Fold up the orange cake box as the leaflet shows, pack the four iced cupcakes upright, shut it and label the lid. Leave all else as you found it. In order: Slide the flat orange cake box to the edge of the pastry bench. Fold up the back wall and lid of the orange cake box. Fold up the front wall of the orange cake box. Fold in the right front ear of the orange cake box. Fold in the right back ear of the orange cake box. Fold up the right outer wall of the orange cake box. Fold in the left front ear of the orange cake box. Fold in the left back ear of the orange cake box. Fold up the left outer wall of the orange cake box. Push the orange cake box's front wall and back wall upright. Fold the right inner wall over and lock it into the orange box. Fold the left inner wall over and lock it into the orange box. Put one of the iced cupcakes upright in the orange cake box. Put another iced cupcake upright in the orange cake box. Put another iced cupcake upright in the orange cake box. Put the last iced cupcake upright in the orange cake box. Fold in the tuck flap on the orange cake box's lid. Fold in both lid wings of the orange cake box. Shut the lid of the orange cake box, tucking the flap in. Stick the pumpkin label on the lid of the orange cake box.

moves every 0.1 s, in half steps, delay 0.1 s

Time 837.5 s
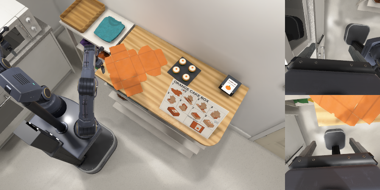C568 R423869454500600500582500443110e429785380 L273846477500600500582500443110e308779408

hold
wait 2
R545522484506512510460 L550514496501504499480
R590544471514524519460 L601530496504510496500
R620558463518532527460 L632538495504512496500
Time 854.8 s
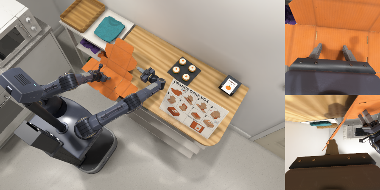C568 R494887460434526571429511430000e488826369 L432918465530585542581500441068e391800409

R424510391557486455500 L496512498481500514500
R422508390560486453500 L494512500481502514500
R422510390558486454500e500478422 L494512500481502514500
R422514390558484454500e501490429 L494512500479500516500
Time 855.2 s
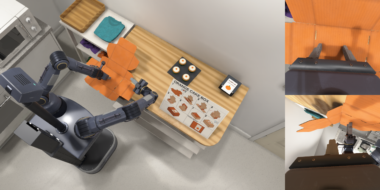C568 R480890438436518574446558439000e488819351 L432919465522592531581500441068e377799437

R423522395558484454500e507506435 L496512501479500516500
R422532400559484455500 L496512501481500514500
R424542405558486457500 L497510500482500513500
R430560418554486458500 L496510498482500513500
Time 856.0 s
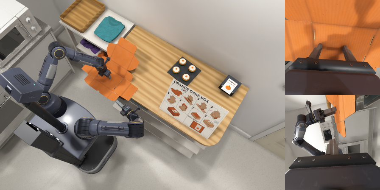C568 R454913405429503571499600495000e497843332 L432919465505600507580500440068e372808453

R494540500503498495500
R496506501 L494508500
hold
R497500503
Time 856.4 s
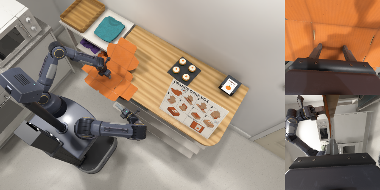C568 R453922404429504570503600498000e498848333 L432919465506600507580500440068e372808453

R479516519
R452536542
R431532558
R424510562
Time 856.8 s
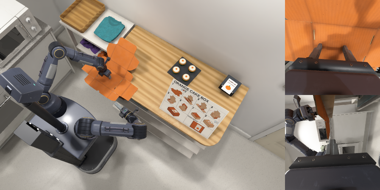C568 R447926410428504570503600498000e499855337 L432919465506600507580500440068e372808453

R435472550497500497500
R457438530493498493500
R483424517481496479500
R500424518467494465500
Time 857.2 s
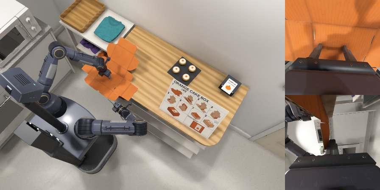C568 R437920419428508569506600494000e498845341 L432919465506600507580500440068e372808453

R510436529459494456500
R516444542458494452500 L496508498
R529458560462494457500
R544472576467496463500
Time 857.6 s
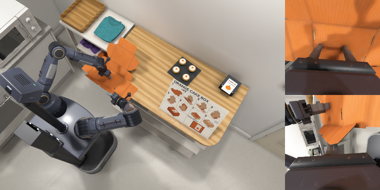C568 R439908425434548558536588468000e483810352 L432919465506600507580500440068e371808453

R549492577475498469500
R543510564483500478500
R528516537491500487500
R511508512
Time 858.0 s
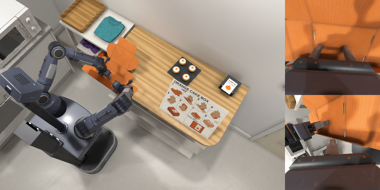C568 R448907439444569547552573455000e475804365 L432919465506600507580500440068e372808453

R482494471508500509500
R455484431520502522500
R458494404523504525500
R481516400516506518500e534528424
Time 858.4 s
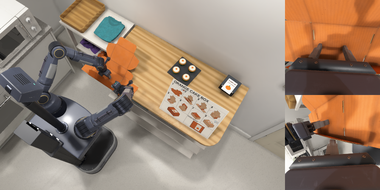C568 R443906431439560552545580461000e480807354 L432919465506600508580500440068e372807453

R511534413496508496500
R533538431473510473500
R532524458472506471500
R517510483485502484500
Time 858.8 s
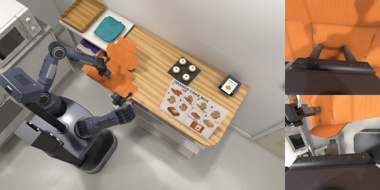C568 R447912415447567552548574453000e476802349 L432919465506600508580500440068e372808453

hold
hold
R525492534500498500500
R548486567500496500500
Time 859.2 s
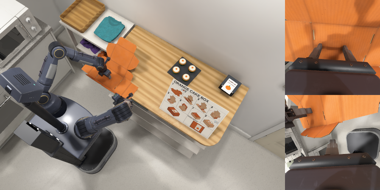C568 R448913414450571549551571450000e476802350 L432919465506600508580500440068e372808453

R541480595
R507478595
R463488588
R432504571
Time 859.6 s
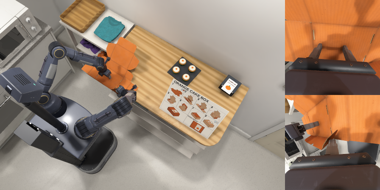C568 R454909433449571548552570451000e475804362 L432919465506600508580500440068e372808453

R418520540
R428528513
R456522499
R490506501
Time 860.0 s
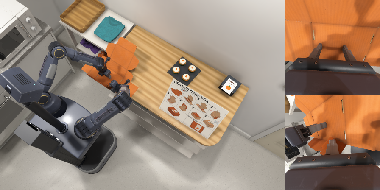C568 R440913440449571548552570451000e476808368 L432919465506600508580500440068e372808453

R536484522
R575470540
R603470535
R615478518500498500500
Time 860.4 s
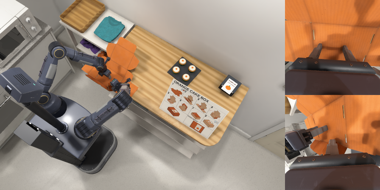C568 R449910445449571549552571451000e475806369 L432919465506600508580500440068e372807453

R619492504504492504500
R616502501507484507500
R610512507508476512500
R602516516510470515500
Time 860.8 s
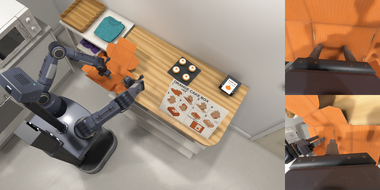C568 R473909447442568546552574457000e482817371 L432919465506600508580500440068e371807453

R591520540509476510500
R577522568
R529520587
R478520589
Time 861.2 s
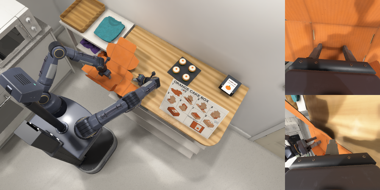C568 R491914456432562540553579468000e486839383 L432919465506600508580500440068e371807453

R449498545500506497500
R447470483498512494500
R442452447494518490500e478372448
R422454451490524485500
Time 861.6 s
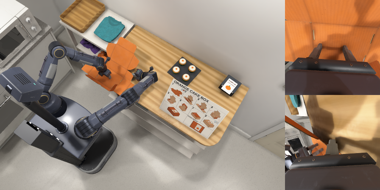C568 R482912461436564543553577464000e483826381 L432919465506600508580500440068e371807453

R406470484490524485500
R402492522493514493500
R417516545
R442536552
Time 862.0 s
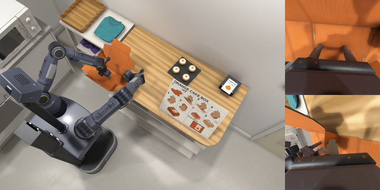C568 R464908461447571547553571453000e475813380 L432919465506600508580500440068e372808453

R466538540
R485522522
R491496490
R487468450501504499500
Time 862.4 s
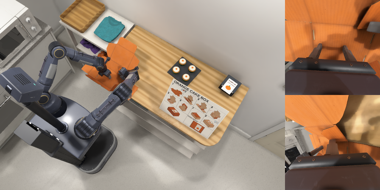C568 R458914467447571546553571453000e474817385 L432919465506600507580500440068e371807453

R491454420500506500500
R504452408500506500500
R523460408
R544472411
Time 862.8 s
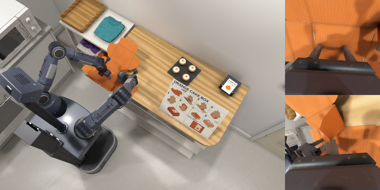C568 R458905452449571549551571451000e474805369 L432919465506600508580500440068e372808453

R545486415508506506500
R528500414526522514500
R502512415541536522500
R495518416545542524500e556558376
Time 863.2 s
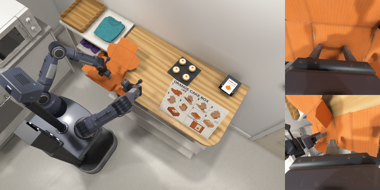C568 R465904434450561562542579456000e480807350 L432919465506600508580500440068e371808453

R492524422547544526500
R489536430549544526500
R485546444548544524500
R484556461547544523500
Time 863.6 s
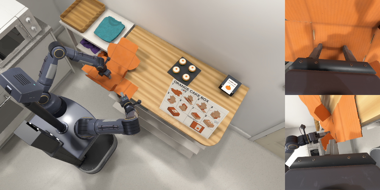C568 R463910419466527590514596477000e492831325 L432919465506600508580500440068e371808453

R484560479538536519500
R493558501
R496546511505504503500
R498524510
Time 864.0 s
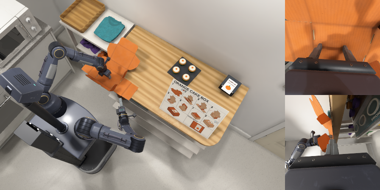C568 R461921416483503599501600497000e495859316 L432919465506600508580500440068e371808453

hold
R499500499499500499500
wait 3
R497498500 L495508497
R496498498 L492508494
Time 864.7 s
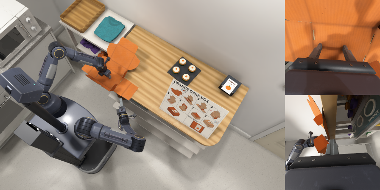C568 R461924417483504599501600496000e495860317 L432919465506600508580500440068e371808453

R495498497 L491508492
R493498501 L489508491
R491496532
R490490565497498500500
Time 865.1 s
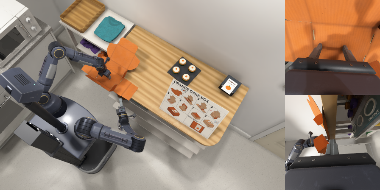C568 R460923418483504599501600496000e495861318 L431919465506599508580500440068e371807453

R492462558485492498500
R488434529469486492500
R473424518457476487500
R459432526451468484500
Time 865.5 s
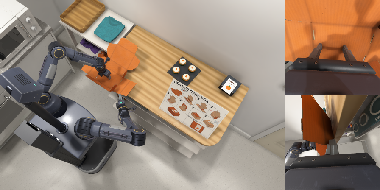C568 R458913427474523594506597478000e495839327 L431919464506600508580500440068e371807453

R451452532454468484500
R450468534461472483500
R468488521478484490500
R490496506495496497500
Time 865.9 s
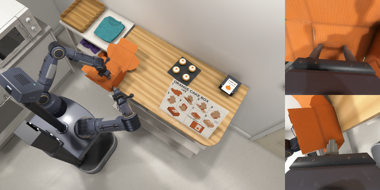C568 R449906433461550578522587456000e486815342 L431919464506600508580500440068e371807453

R522512480519514510500
R545522455537526515500 L495500497499500501460e495506510
R535520421536526514500 L495458497495498497460
R503506404524514506540 L492410497491498490460
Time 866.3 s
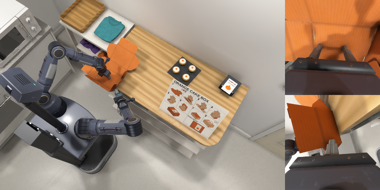C568 R456910425469532590510595470000e492829328 L431917464506600506581499441068e369806454

R476482428509484484540 L479380497487496482500
R468466464501458462540 L458388492483496478460
R468460491497442449540 L424428487478496472460
R469460498496440447540 L392466481474494467467
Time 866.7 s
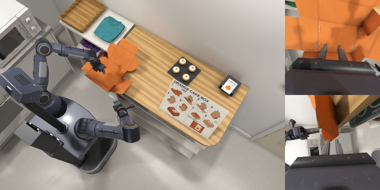C568 R451904415457536582536591479031e485816327 L423896463521598495580480444028e346795453

R470464502496440450540 L377490475472494466500
R471468512495440449540 L373496474474494467500e355490481
R474476525496442447540 L373502474474494467500e375492467
R478480536497442449536 L381512474472494466500e399498467
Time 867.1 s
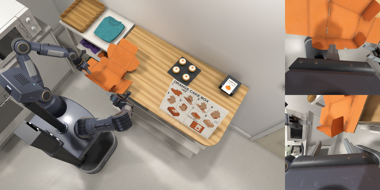C568 R445898417444557560571571499088e474800338 L398895458544588480575452454000e317792449

R479482540497440449500 L419548478474494467500e428536518
R480484544496440447500 L462584481478496472500
R479484545496442450500 L494590487486498481500
R478486544496442450500 L506572492491498487500
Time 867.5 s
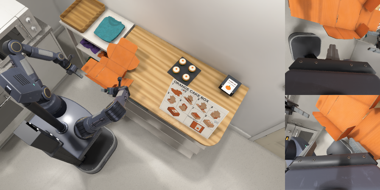C568 R441894427448578534585542531110e466793351 L387909454561573469564432466000e305805459

R476490540497442449500 L509538495
R472494541496440447500
R462508544496442447500
R453524547496444450500
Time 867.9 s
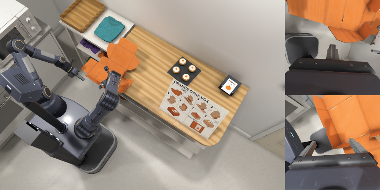C568 R435894436470594515575514564110e457790365 L389914454563571468563429467000e303811463

R454548541498452459500
R464570532499468472500
R475596520500482484500
R482604510
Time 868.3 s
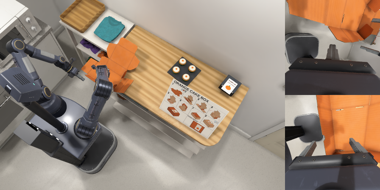C568 R428907443489599508558500582110e449795384 L388914454563571468563430467000e304811463

R491578502
R497544497
R500522497
R502518496
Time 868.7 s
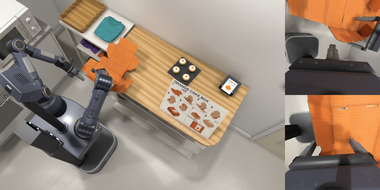C568 R426919444489599508557500582109e449800393 L388914454563571468563430467000e304811463

R501510499
R500510497
hold
hold
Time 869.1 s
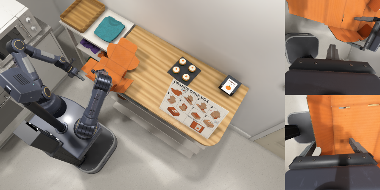C568 R426920444490599509558498582109e448800393 L388914454563571468563430467000e304811464

hold
hold
hold
L503498497
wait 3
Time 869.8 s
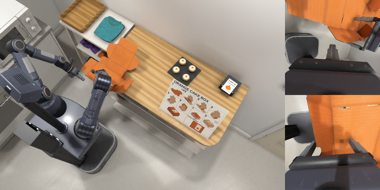C568 R426920444490599509558498582109e448800393 L389914453563571468563430467000e304811464

L521492527
L542486554
L560478565
L566474556
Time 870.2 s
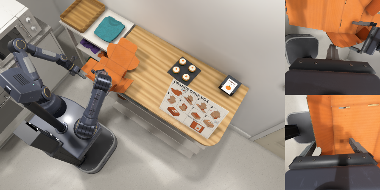C568 R426920444491599509558498582109e448800393 L394912460563571468563429467000e310811466

L576476529500500500500
L582482497
L579498465
L566516447
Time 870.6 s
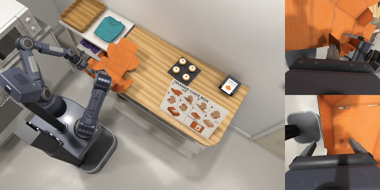C568 R426920444491599509558498582109e447800393 L410908465562571468563430467000e321812469

L543526443
L523526450
L509518468
L503504495
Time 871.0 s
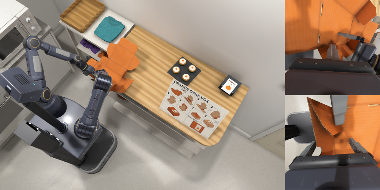C568 R426920444490599510558498582109e447800393 L418913454563571468563430467000e327815472

L510484542
L513470587
L500470615
L480480614499502499500
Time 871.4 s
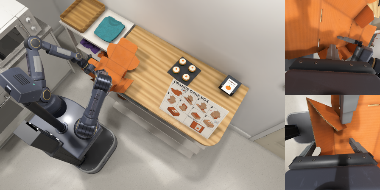C568 R426920444490599510558498582109e448800393 L420910465563571468563429467000e328814471

L466492616496510496500
L462504614495518491500
L472512607492524488500
L484516602491528487500
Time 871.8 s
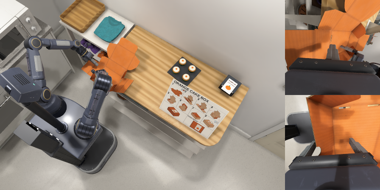C568 R426920444490599510558498582109e448800393 L413909489562567460557426464000e326825477

L511520597494522490500
L543522593
L572522557
L593522514
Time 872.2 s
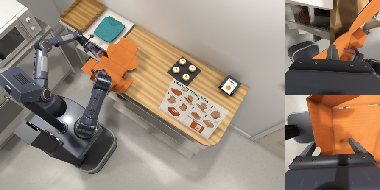C568 R426920444491599509558498582109e447800393 L417914509561562450548421461000e340846483

L564504473503496500500
L510476451505490503500
L468454440507484507500
L474452419509478513500
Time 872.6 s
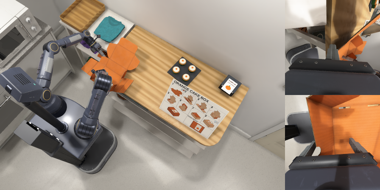C568 R426920444490599509558498582109e447800393 L425913504561564453550423461000e338836481

L503462407510476515500
L542484409506484510500
L567508425501494504500
L570534452
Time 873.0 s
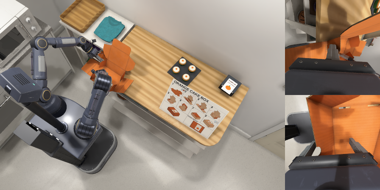C568 R426920444490599510558498582109e448800393 L428907487562571465561429465000e338821475

L556542472
L531532486
L502506490
L465476478500496500500
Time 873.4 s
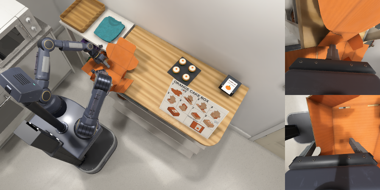C568 R426920444490599510558498582109e447800393 L438914481561571465562429465000e344825476

L436454463500494500500
L414450466
L408458483500498500500
L400468508500498500500
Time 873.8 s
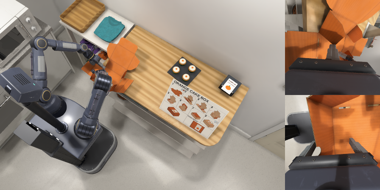C568 R426920444490599510558498582109e448800393 L424906476562571467562429467000e330814471

L401480518499496496500
L409496503496482477500
L418510479493468458500e359542489
L421516468492458448500e345572485
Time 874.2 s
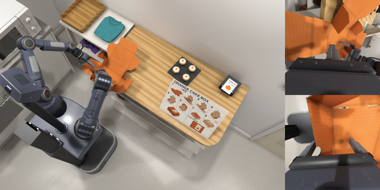C568 R426920444490599510557498582109e448800393 L405903477572563472558423474000e307815467

L425520467490456447500e338608477
L434532468490456447500e328662465
L447542467493458447500e335712440
Re507510507 L464552471495458449500e372728421
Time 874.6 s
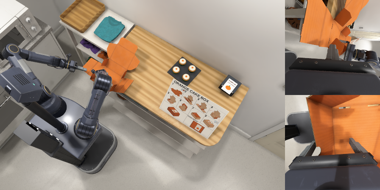C568 R426920444490599509558498582109e448800393 L391909470595531495530405493000e274846460

L477556475494460451500
L495560486496474469500
L511554498499490487500
L514536504
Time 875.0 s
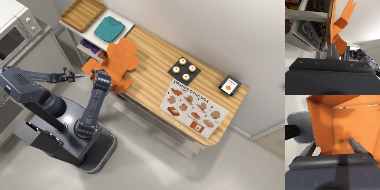C568 R426920444491599510558498582110e447800393 L387920467599503516503400500000e264879448

hold
hold
hold
L536496508
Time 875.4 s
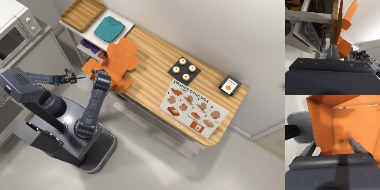C568 R426920444491599509558498582109e447800393 L389924467599503516503400500000e265880448

L568490517500502503500
L560462514498508515500
L531436502497514532500
L524428484497522542500
